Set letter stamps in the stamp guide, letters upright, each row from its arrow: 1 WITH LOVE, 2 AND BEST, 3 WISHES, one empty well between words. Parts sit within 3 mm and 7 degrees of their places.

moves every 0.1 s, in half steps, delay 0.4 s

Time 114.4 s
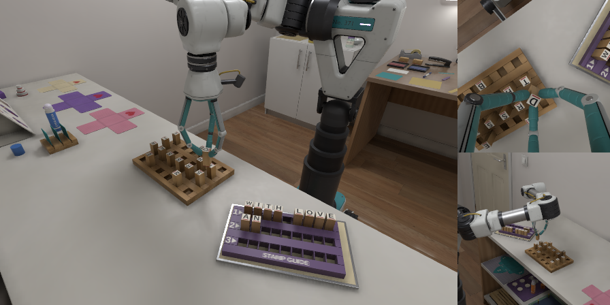C534 R490591383500600500461500408017t500486699i514507699m487507699e465502470

R561496424498584499500
R563496425498582499500
R562498426498580499500
R562500426498576499500
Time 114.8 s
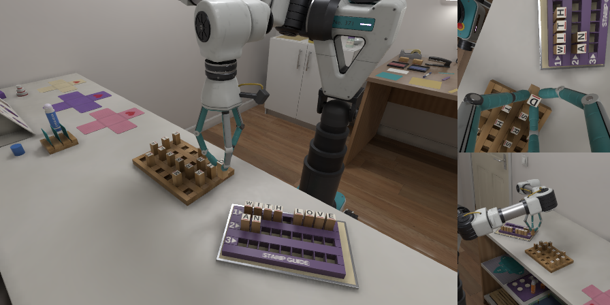C534 R500591370500600501421500438017t500486699i514508699m487508700e471499455

R562502426500570500500e556494424
R562504426500564500500e558500425
R558508431499556502500e557506429
R550514441497548501500e545512444
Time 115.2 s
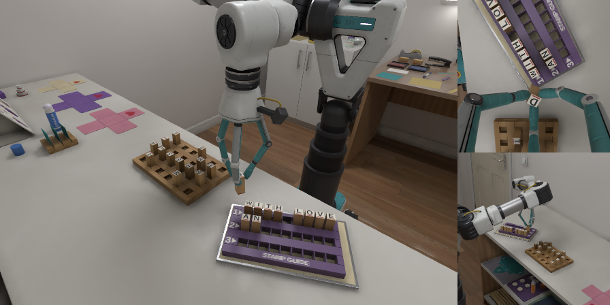C534 R510591358500600500402500481017t500486699i514508699m487508700e479498442

R535510461497532501500e533508461
Rt500502500m507498497
R508500494
hold
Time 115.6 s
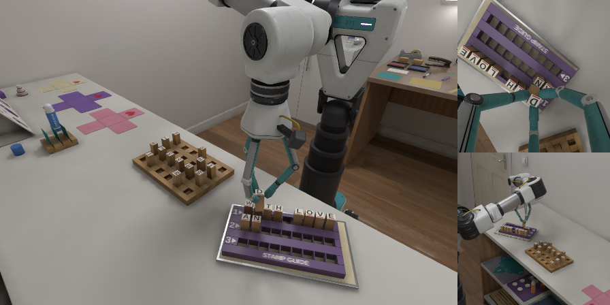C534 R519593346500600501401500515017t500486699i514508699m487508700e489498430

hold
hold
R503510503500504500500
R505524504499506502500
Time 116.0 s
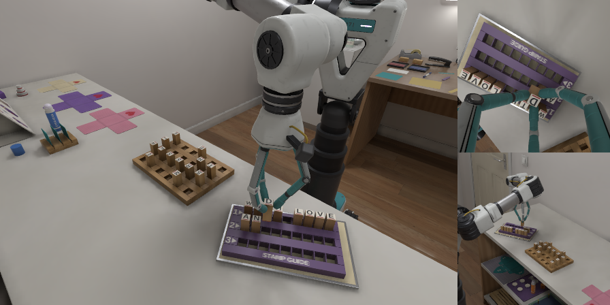C534 R521593343500600500402500522017t500486699i514507699m487508699e491498428

R505538504499506502500
R506546502499504502500
R504546501
R504542501
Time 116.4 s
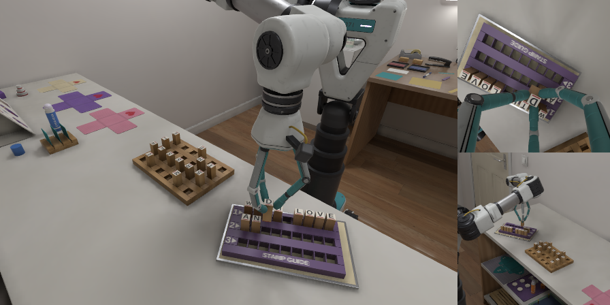C534 R521595344500600500403500524017t500486699i514507699m487508699e490499428

R502536501
R504530501
R502520501
R502510501
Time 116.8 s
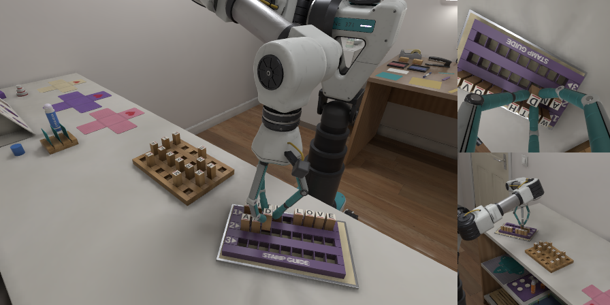C534 R521603344499600499403499525017t500486699i514507699m487508699e490502427

R502502501
hold
hold
Rt500501500i496499499m503499499
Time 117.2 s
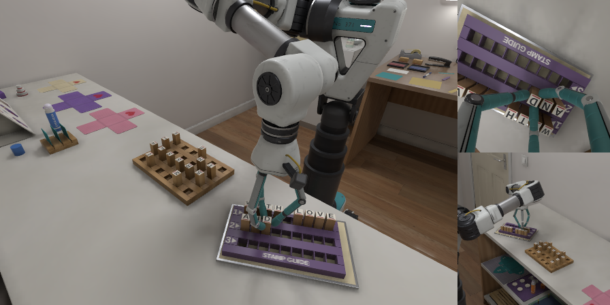C534 R521607344499600499403499525017t500486699i514507699m487508699e490505426

Rt500499500i500500501m500500501
Ri501500500m499500500
Rt500498500i501501500m499501500
Rt500498500i502501499m498501499
Rt500497500i502502500m498502500
Rt500497500
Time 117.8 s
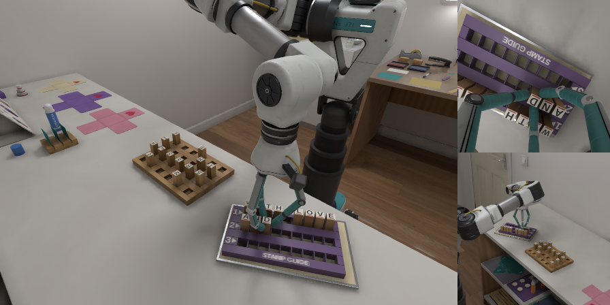C534 R521607344499600499403499525019t500485699i515508700m486508700e490505426

Rt500497500m499501500
R502486501m499500500
R502464501500498500500e503482503
R497448509500488500500e495472515
R489444526500472500500
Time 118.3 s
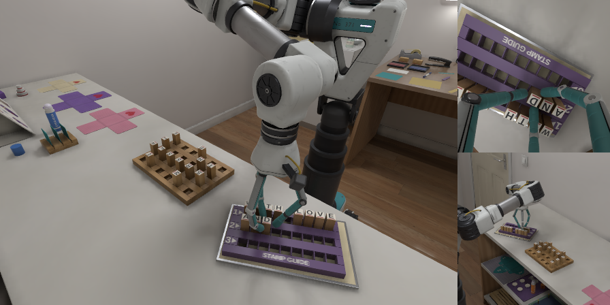C534 R521607344499600499403499525025t500482699i517510700m484510700e490505426

R478456543502458501500
R469472557502448501500
R465486564502440501500
R463494568502434501500e453498560
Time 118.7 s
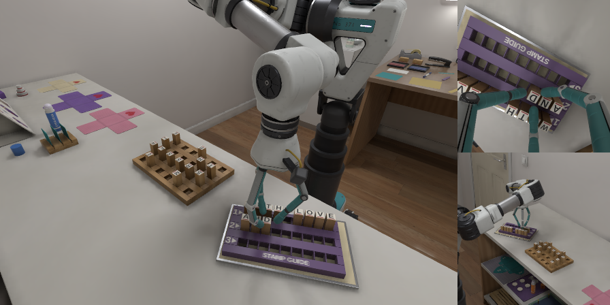C534 R521602345499600499402499522026t500480699i517510700m483510700e489501428

R465496568502430501500
R465498568502428501500
R465500568502424501500
R463500568502422501500
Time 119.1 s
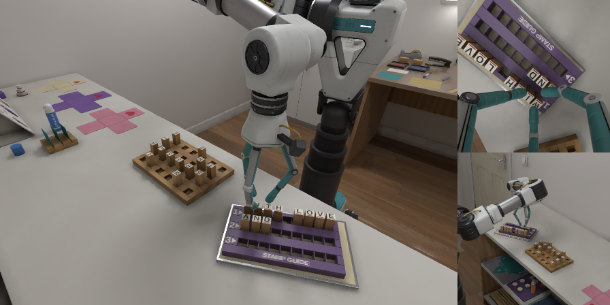C534 R516597354499600499400499492026t500480699i517510700m483510700e481499438

R463498568502420501500
R463496568502418501500
R464496566502416501500e467508569
R464498566502416501500e470510568
